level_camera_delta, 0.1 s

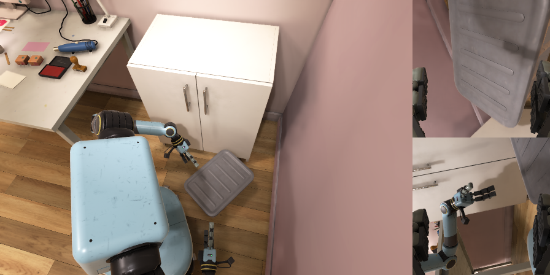R -19 1046 151, 4 14 99, -12 98 -13, 104. L -113 1088 479, 45 74 -50, -49 68 55, 104. Camera 1466, -3 86 51, 100 4 0

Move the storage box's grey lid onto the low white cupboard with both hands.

R500500500500500500460 L500501500500500500460
